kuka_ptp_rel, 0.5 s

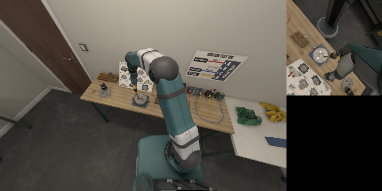R joints -27 38 81 61 -147, 596 242 339, 60 -6 -80, -79 8 -60, 45, tips 15 6 124, 15 87 125, 6 44 74. Torso joints 833. Base. Head 1 54. Camera 13 174 925, 59 1 -81, 2 -100 0

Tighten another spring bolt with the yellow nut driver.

PTP_REL {A1 1.10, A2 -1.83, A3 3.18, A4 -1.55, A5 -21.66}
GRIP(44.4)
